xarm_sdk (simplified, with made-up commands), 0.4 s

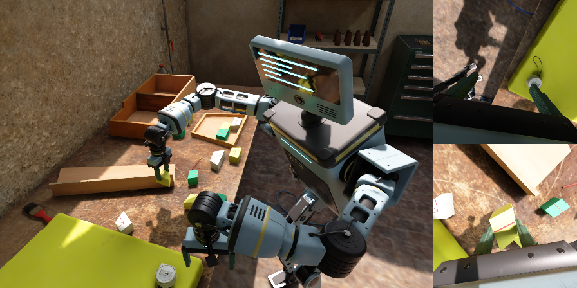R 585 -371 164, 0 0 -100, -82 -57 0, 45. L 604 204 284, 0 1 -100, 87 -50 0, 110. Base. Camera 767 652 1007, -33 -76 -56, -90 43 -3
right.set_servo_cartesian([584.8, -370.6, 163.7, 180.0, 0.2, -55.2])
right.set_gripper_position(344)
left.set_servo_cartesian([603.9, 204.4, 284.4, -180.0, -0.4, 59.9])
left.set_gripper_position(850)
base.move(0.0, 0.0, 0.0)

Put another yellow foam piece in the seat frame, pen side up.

right.set_servo_cartesian([534.3, -475.2, 163.7, 179.9, 0.3, -68.5])
right.set_gripper_position(335)
left.set_servo_cartesian([604.3, 204.2, 284.1, -179.9, -0.4, 59.9])
